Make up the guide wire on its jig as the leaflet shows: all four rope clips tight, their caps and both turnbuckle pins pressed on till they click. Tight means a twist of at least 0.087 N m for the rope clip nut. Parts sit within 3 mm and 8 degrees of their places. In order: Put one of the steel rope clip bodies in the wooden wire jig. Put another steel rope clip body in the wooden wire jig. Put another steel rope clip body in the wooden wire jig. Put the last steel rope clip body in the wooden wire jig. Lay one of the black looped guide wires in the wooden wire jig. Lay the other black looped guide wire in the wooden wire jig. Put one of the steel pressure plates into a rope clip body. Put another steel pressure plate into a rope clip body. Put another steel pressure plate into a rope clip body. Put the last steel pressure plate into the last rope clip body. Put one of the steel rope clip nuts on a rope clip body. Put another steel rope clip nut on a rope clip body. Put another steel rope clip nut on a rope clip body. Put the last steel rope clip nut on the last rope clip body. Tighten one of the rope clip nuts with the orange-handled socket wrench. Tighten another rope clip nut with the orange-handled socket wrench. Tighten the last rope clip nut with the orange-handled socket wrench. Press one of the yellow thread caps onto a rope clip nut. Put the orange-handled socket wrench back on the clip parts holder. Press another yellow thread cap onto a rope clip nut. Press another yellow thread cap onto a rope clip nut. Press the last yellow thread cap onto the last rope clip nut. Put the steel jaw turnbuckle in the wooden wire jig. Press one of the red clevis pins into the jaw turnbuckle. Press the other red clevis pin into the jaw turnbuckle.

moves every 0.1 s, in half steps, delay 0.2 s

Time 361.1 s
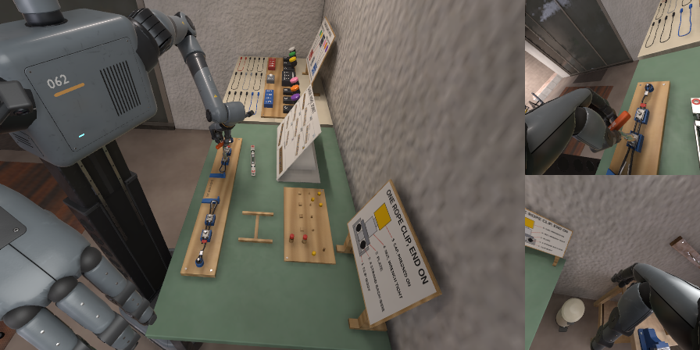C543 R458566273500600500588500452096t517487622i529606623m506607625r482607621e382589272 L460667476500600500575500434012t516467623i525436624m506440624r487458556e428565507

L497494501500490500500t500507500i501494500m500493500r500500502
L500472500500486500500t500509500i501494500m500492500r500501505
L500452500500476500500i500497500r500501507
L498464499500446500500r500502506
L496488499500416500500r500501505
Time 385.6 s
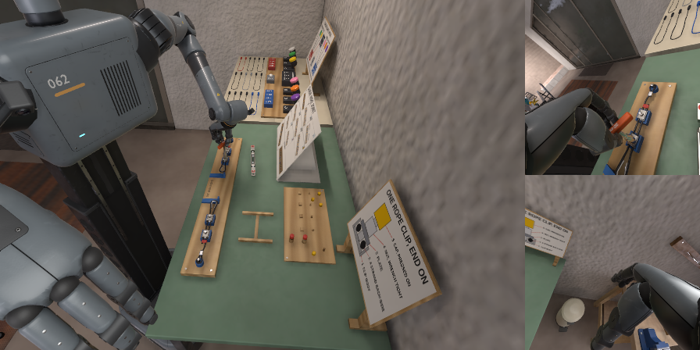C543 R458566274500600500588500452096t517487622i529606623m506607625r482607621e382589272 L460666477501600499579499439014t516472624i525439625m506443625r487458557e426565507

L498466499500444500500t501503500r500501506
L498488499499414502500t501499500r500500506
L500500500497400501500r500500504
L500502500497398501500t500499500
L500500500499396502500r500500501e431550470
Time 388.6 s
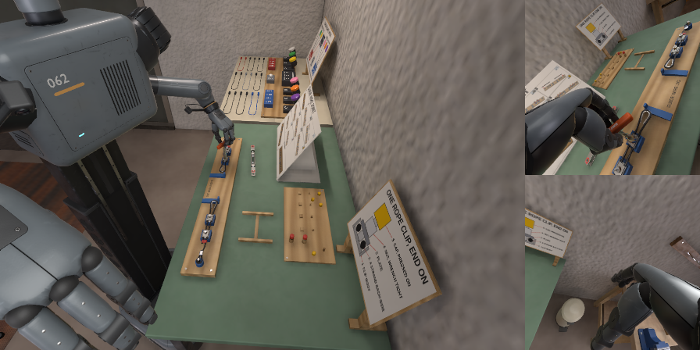C543 R458566274500600500588500452096t517487622i529606623m506607625r482607621e382589272 L460666476501600499418501557017t517470624i525437625m506436625r487459566e366588459

L500500500500532500500t500500499i500501500m500505500
L502500501500536500500t500500499i500501499m500505500
L502504501500540500500m500506500
L500506500500544500500t501490498i499508498m500502499
L498504499500568500500t501482495i499512497m500503497r500500497e543510554
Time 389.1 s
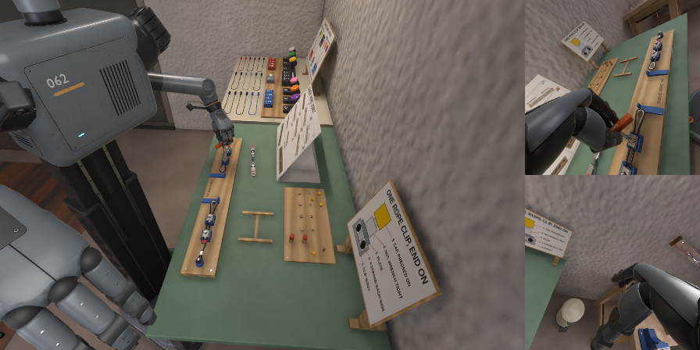C543 R458566274500600500588500452096t517487622i529606623m506607625r482607621e382589272 L460666476501600499436501577012t517470624i525440625m506443625r487459566e371587469

L497502501500596500500t502476493i499514496m500506496
L502502501500610500500t502478493i499514495m500507496r500500497
L503502502500612500500m500508496r500500497
L501502503502612501500r500500497
L500502500502608501500t504479493r500500497
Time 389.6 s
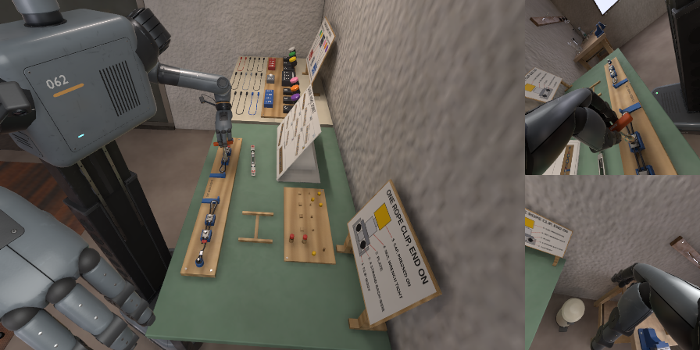C543 R458566274500600500588500452096t517487622i529606623m506607625r482607621e382589272 L460666476501600500509500600009t516467624i525441626m506443625r487459563e387586487

L500502500500582500500
L500500500500552500500r500499497
L500500500500540500500
L500502500500538500500
L502502501500536500500r500499498
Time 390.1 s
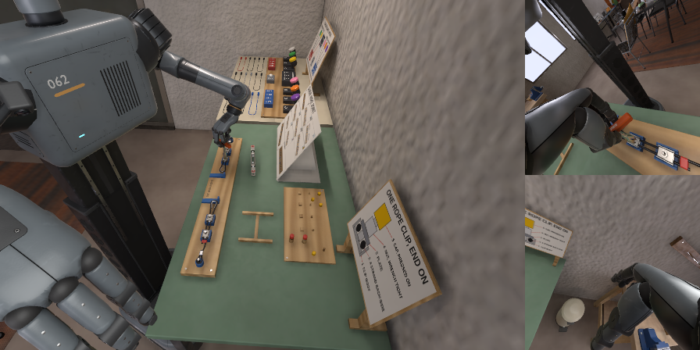C543 R458567273500600500588500452096t517487622i529606623m506607625r482607621e382589272 L460666476501600499575500566009t516467624i525441625m506443625r487459559e402582497

L503500499500542500500
L501502498501568498500e539486517
L500502500501594498500
L502500501503608499500
L502500501503612499500
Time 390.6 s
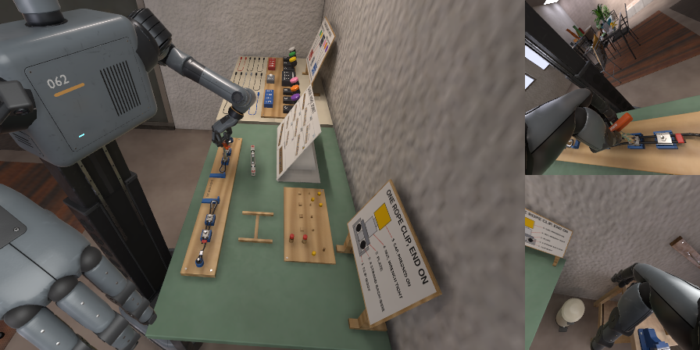C543 R458566274500600500588500452096t517487622i529606623m506607625r482607621e382589272 L460666476501600499598499521009t516467624i525441625m506443624r486458556e411578502

L503502499500612500500e559452520
L503502499500604500500
L500500500500564500500
L498500499500522500500
hold
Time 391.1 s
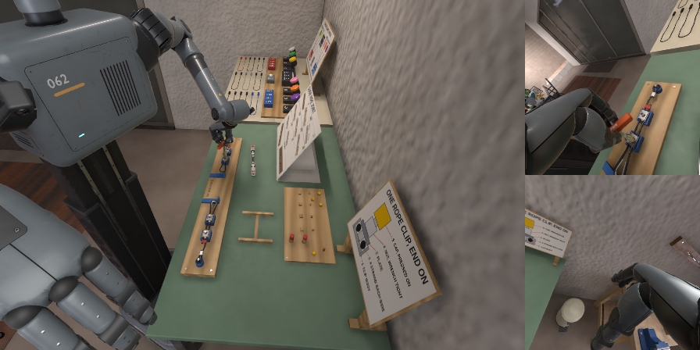C543 R458566273500600500588500452096t517487622i529606623m506607625r482607621e382589272 L460666477501600500576499435009t516467624i525441625m506443624r486458556e424568506

hold
L500500500500486500500t503484495i499510497m500506497e504498501
L500500500500474500500t501495499i500503499m500502499e511492502
L500502500498480499500t500501500i500499500m500499500
L500502500500488500500t500501500i500499500m500499500
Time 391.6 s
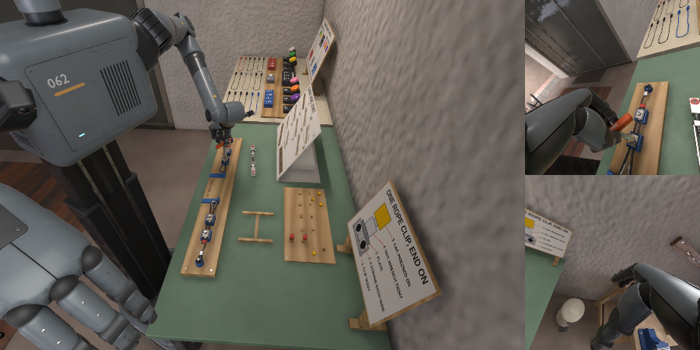C543 R458566274500600500588500452096t517487622i529606623m506607625r482607621e382589272 L460666476501600500574499433009t516467624i525441626m506442624r486458556e427565507

L500500500500492500500t500502500i500498500m500498500
L500500500500494500500t500502500i500498500m500498500
L500500500500494500500t501505500i501493500m500494500r500501502
L500494500500492500500t501508500i501490500m500491500r500501505
L500472500500488500500t501505500i501492499m500492500r500500506
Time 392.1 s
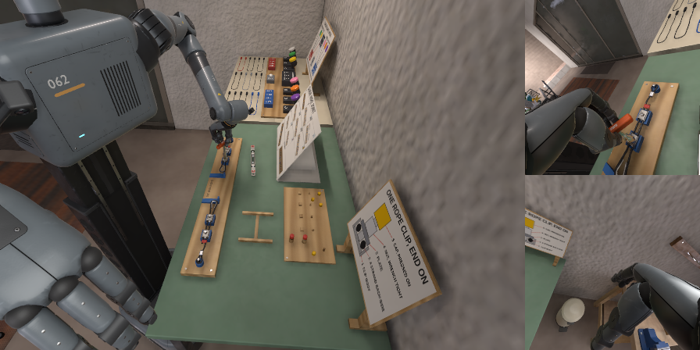C543 R458566274500600500588500452096t517487622i529606623m506607625r482607621e382589272 L460667476501600500581499441015t516471624i525439626m506439625r486458556e427566506

L500456500500476500500i500496499r500501506
L498466499500442500500r500501505
L497488501499408502500r500501504
L498500499497392501500
L500502500497390501500e429552473
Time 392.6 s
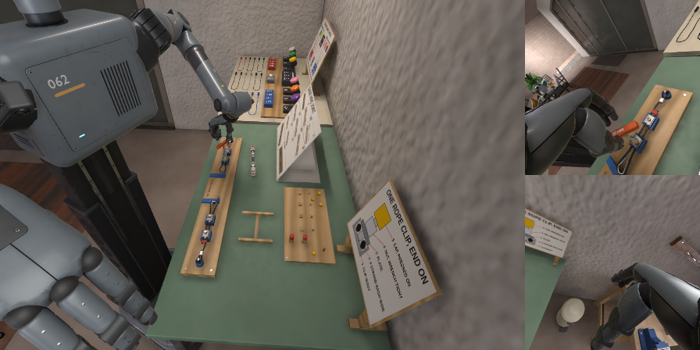C543 R458567273500600500588500452096t517487622i529606623m506607625r482607621e382589272 L460660476501600500596499471030t517476624i526430625m506431625r487460565e418567506

L500502500499388502500e421556463
L498500499499390502500
L499500497500390500500
L500500500500390500500e416542438
L500500500500390500500e410568405
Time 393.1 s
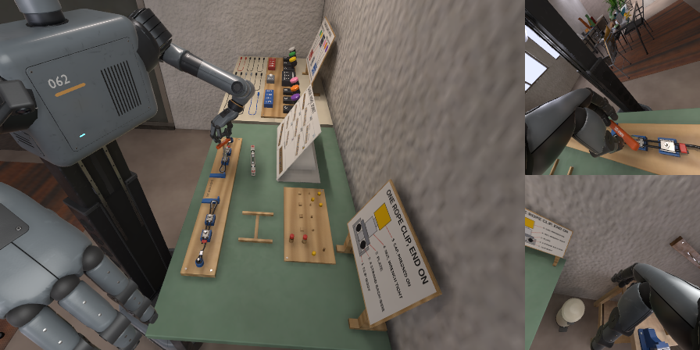C543 R459566274500600500588500452096t517487622i529606623m506607625r482607621e382589272 L460660476500600499573500568030t517476624i526430625m506431625r487460566e398579497

L498502499500390500500e414580377
L498502499500392500500e427562376
L498502499500392500500
L498502499500390500500
L500504500500396500500e440476421
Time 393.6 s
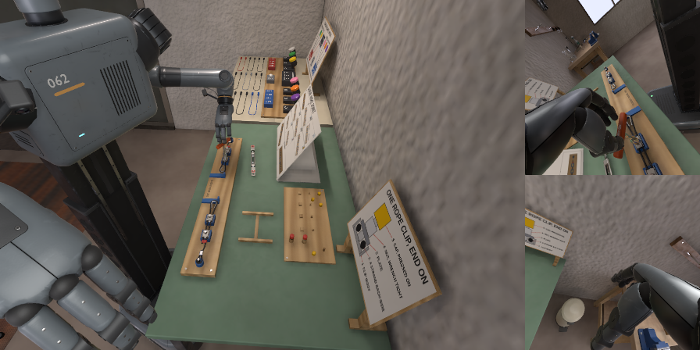C543 R458566274500600500588500452096t517487622i529606623m506607625r482607621e382589272 L460660476501600500489500599030t517476624i526430625m506431625r487460566e380594473

L500524500500430500500e460468466
L500542500501470498500e488488489
L500534500501492498500
hold
L500502500500500500500
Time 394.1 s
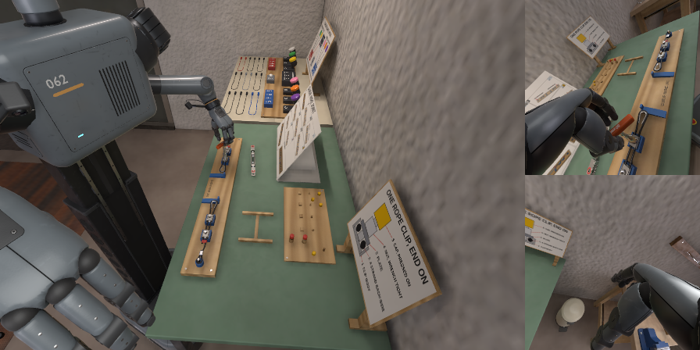C543 R458566273500600500588500452096t517487622i529606623m506607625r482607621e382589272 L460665476501600499424501565030t517476624i526430625m506431625r487460566e369592457

hold
Lt500496500i500503500m500503500
L500498500500502500500t500493500i500505500m500505500
L502500501500504500500m500505500
L502500501500506500500t500494500i500505500m500505500
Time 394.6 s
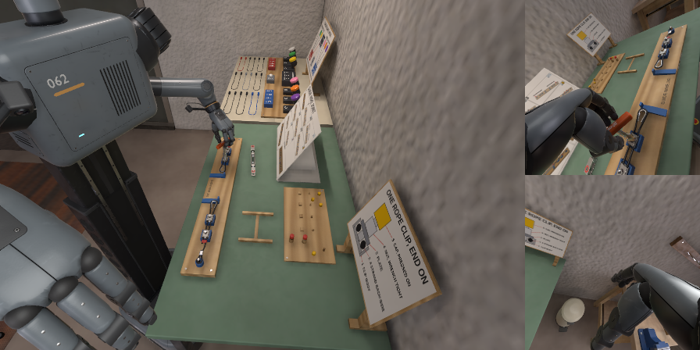C543 R458566273500600500588500452096t517487622i529606623m506607625r482607621e382589272 L460666476501600499424501565027t517475624i525431625m506432625r487460566e369592457

L500500500500510500500t500494500i500505500m500505500
L500500500500518500500t500494500i500505500m500505500
L500500500500524500500t500494500i499506500m500506500
L500500500500530500500t500499500i500501500m500506500
L500500500500536500500t501491497i500504498m500503498
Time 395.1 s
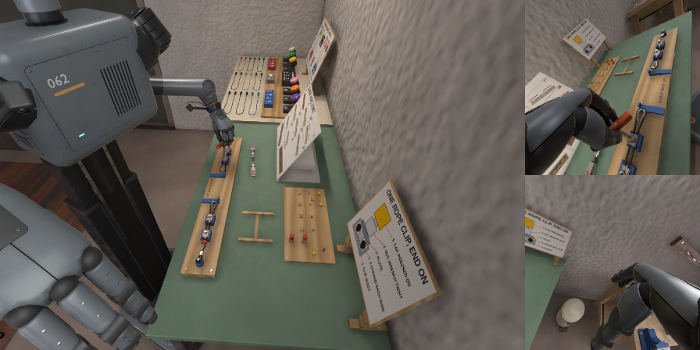C543 R458566273500600500588500452096t517487622i529606623m506607625r482607621e382589272 L460666476501600499432501573012t516467624i525438625m506440625r487460566e370591462

L500502500500540500500t502483494i499507497m500505497r500500497
L500504500500544500500t502477491i499511496m500507495
L501504498500568500500r500500497e545514547
L498502499500592500500m500509496r500500497e563540535
L501502498500606500500i499512496r500500497e570532543
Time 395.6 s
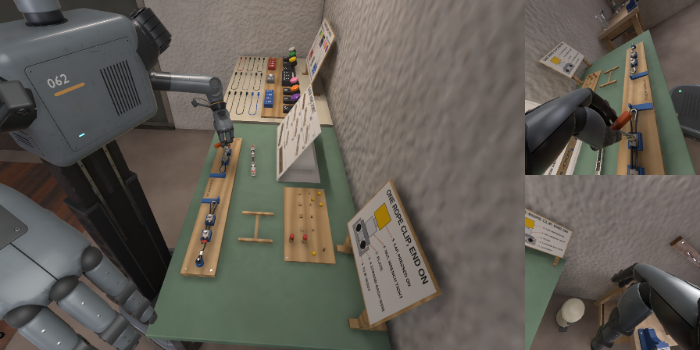C543 R458566274500600500588500452096t517487622i529606623m506607625r482607621e382589272 L460666476501600500464500593009t517465624i525438625m506441624r487459564e377591473

L503502499500608500500r500500497
L502502501502608501500e571474577
L499502502502608501500r500499497
L499502502502608501500
L500500500502606501500
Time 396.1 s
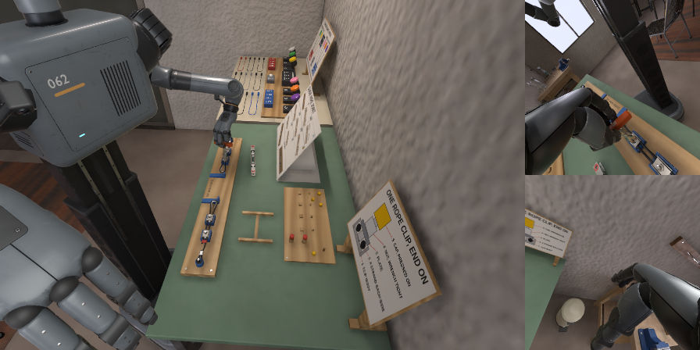C543 R458566274500600500588500452096t517487622i529606623m506607625r482607621e382589272 L460666476501600500558500581009t516464623i525438625m506441625r487459560e396591489

L502500501502608501500t503480493r500499498e572442561
L502500501500608500500
L502500501500606500500e572436544
L500500500501606498500
L499500502501606498500
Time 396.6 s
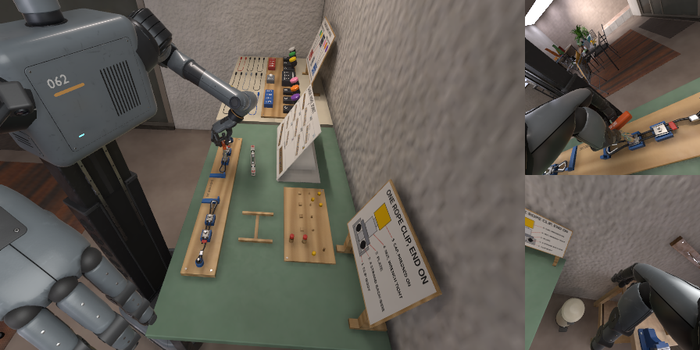C543 R458567273500600500588500452096t517487622i529606623m506607625r482607621e382589272 L460666476500600500600500504009t516465624i525438625m506441625r487458557e411581500

L500500500500598500500
L500500500500562500500
hold
L500500500500502500500
hold
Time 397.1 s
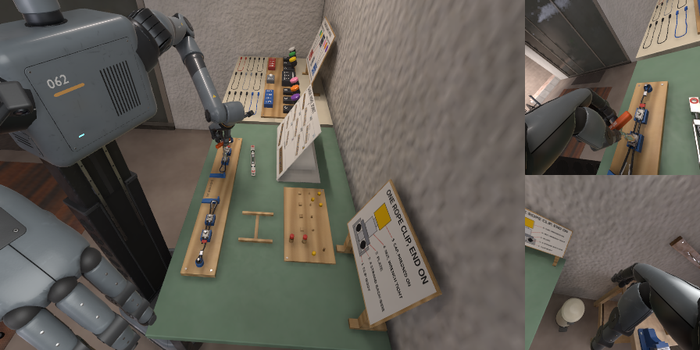C543 R458567273500600500588500452096t517487622i529606623m506607625r482607621e382589272 L460666476500600500567499426009t516465624i525438625m506441625r486458556e426566506

L500500500500498500500t502485495i499508498m500507497
L500500500500486500500t501495498i500503499m500502499e502498501
L500500500500476500500t500501500i500499500m500499500e509494501
L502502501500478500500t500501500m500499500
L502500501500484500500t500501500i500498500m500498500
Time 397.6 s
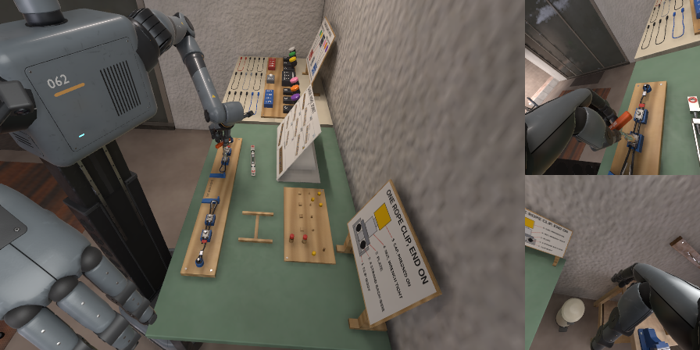C543 R458566273500600500588500452096t517487622i529606623m506607625r482607621e382589272 L459666476500600500572499430010t516466624i525438625m506440625r486458556e427565507

L500500500500488500500t500502500i500497500m500498500
L498494499500490500500t500506500i501494500m500494500r500501502
L498472499500486500500t501509500i501493500m500492500r500501505
L499456502500476500500i500496500r500501505
L497468501500448500500r500501506
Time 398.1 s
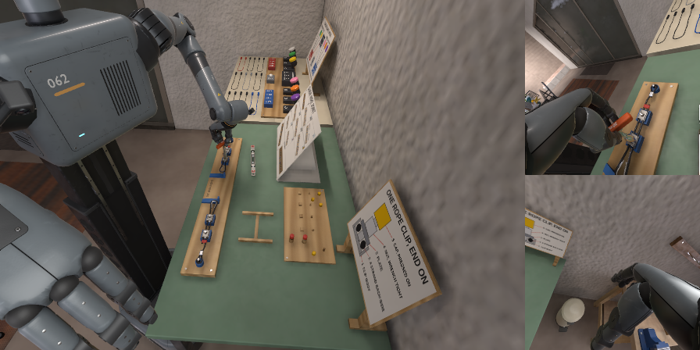C543 R458566274500600500588500452096t517487622i529606623m506607625r482607621e382589272 L460665476500600500581499441020t516470624i525433625m506435625r487458557e425565507

L498488499498420499500t500501500r500501505
L500498500498404499500r500501505
L500500500499402502500r500500503
L501502498499402502500
L499502497499404502500e433552464
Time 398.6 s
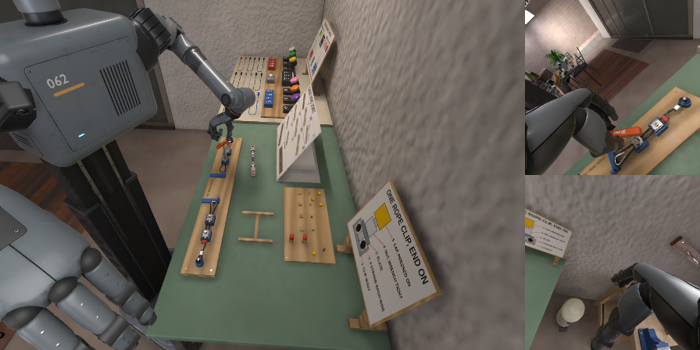C543 R458566273500600500588500452096t517487622i529606623m506607625r482607621e382589272 L459660476502600500600498491030t517476624i526430625m506430625r487460565e415569505

L498500499499404502500
L498500499498404499500
L500500500500404500500e430528453
L500500500500404500500e423548428
L500502500500404500500e423568400
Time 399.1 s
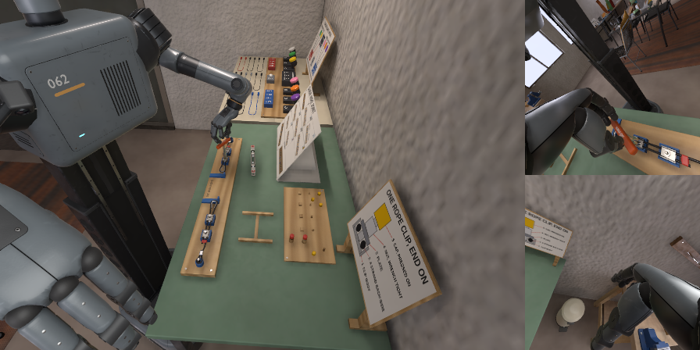C543 R458566274500600500588500452096t517487622i529606623m506607625r482607621e382589272 L460660476501600499560500580029t517476624i526430625m506430625r487460567e394582493

L498502499500404500500e431560391
L499500497500404500500e437524411
L498500499500404500500
L499502502500404500500
L499506502500408500500e452494414
